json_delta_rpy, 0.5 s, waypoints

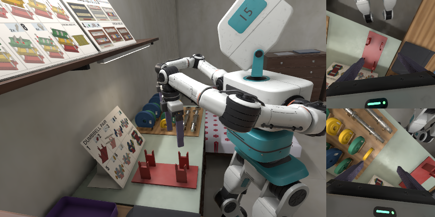R 360 -430 215, 0 0 -100, 0 100 0, 128. L 440 -19 271, 0 0 -100, 0 100 0, 128. Base. Camera 638 640 695, -22 -89 -40, -96 28 -10

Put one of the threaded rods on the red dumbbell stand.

{"right": {"position": {"x": -110.1, "y": -100.8, "z": 48.8}, "rotation": {"roll": -11.9, "pitch": 9.8, "yaw": 29.8}}, "left": {"position": {"x": -0.1, "y": 0.0, "z": -0.2}}, "base": {"forward": 0.0, "left": -0.1, "turn_left": 0.0}}
